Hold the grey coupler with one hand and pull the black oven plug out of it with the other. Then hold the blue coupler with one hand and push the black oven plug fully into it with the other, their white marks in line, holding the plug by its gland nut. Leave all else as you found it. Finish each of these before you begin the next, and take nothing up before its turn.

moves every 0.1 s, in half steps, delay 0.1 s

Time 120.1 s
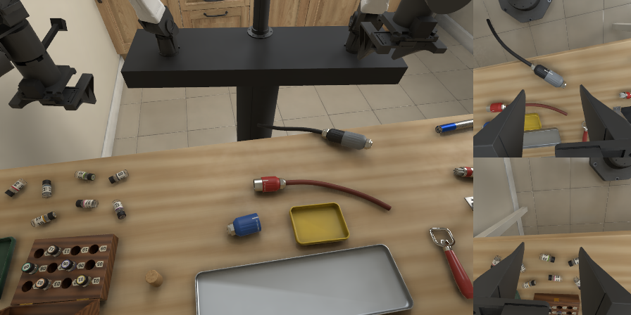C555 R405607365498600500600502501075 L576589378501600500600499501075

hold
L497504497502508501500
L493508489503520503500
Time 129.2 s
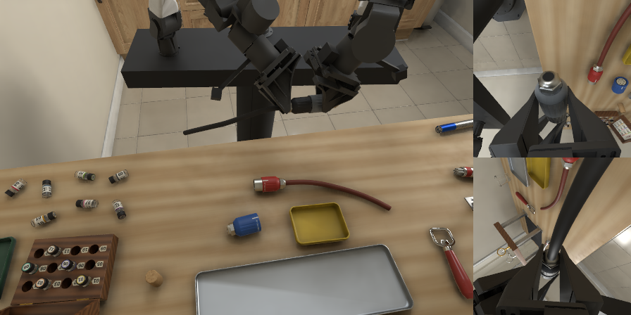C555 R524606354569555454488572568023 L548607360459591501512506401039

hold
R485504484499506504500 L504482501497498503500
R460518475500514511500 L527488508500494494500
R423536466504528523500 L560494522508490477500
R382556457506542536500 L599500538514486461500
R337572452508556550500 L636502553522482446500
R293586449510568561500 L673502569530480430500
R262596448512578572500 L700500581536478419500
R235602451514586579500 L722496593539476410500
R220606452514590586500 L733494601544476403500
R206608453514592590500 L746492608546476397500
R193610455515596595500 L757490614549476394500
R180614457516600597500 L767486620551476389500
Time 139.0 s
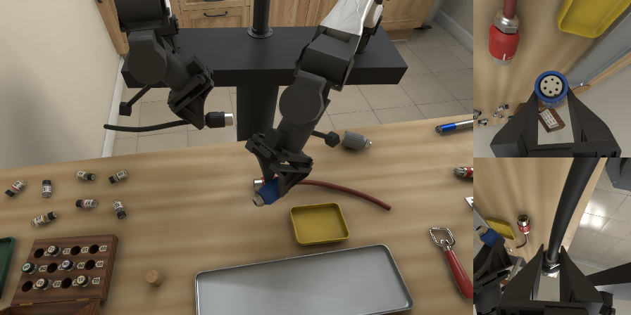C555 R479611350563577489488524596023 L517620314463579451562482424039

L539472569527400508500
L540466566518400509500
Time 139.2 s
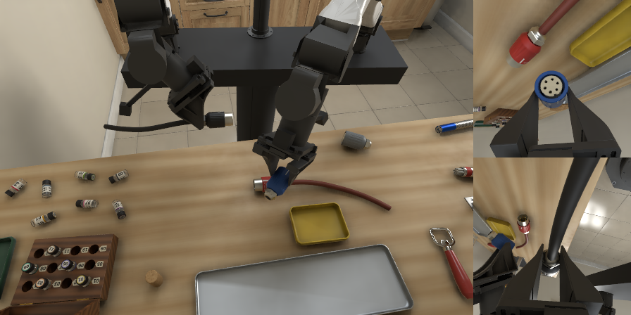C555 R479611350563577489488524596023 L522621321478585453584492446039

L542464566506396506500
L545470565498394506500
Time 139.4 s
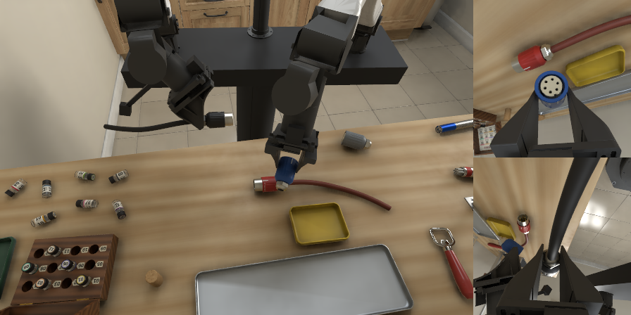C555 R479611350563577489488524596023 L526620327493588454597495476039

L547480570488392504500
L551488571478394501500
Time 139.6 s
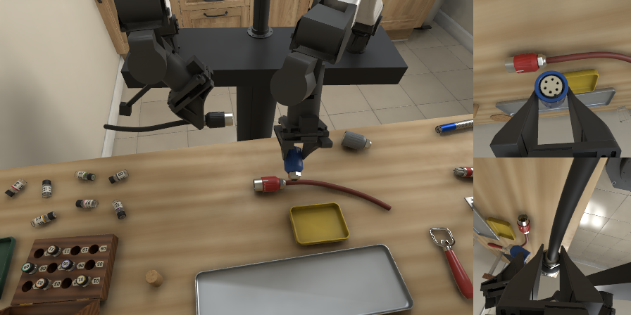C555 R479611350563577488488524596023 L530619333508588454599496510039

L554490575466398500500
L551490571458404500500
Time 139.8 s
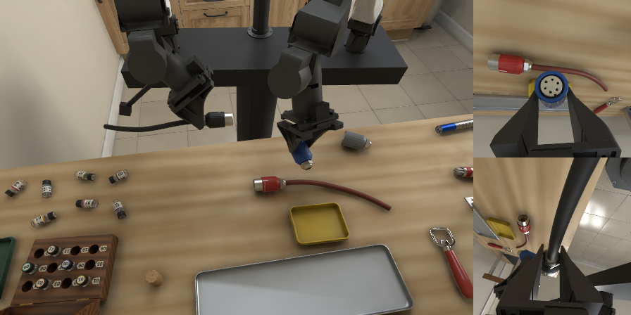C555 R479611350563577488488524596023 L535620340525585454590497543039

L544496561455420501500
L535510545458440500500
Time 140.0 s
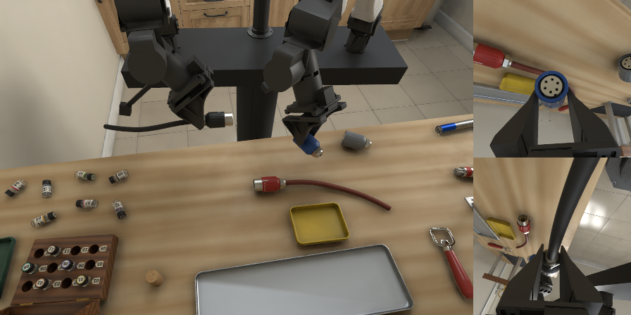C555 R479611350563577488488524596023 L540621347539579453573504568039

L526538528471464498500
L514562514487484495500
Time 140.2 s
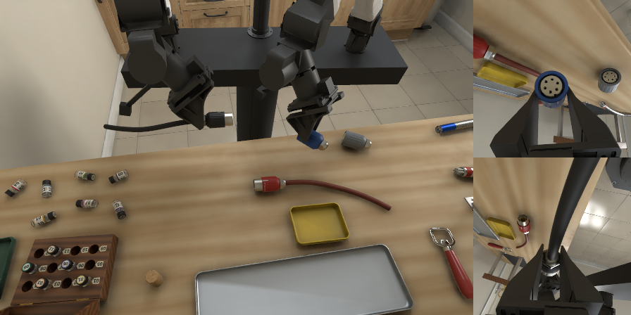C555 R479611350563577488488524596023 L543624352548574452560513579039

L506562502
L504556499
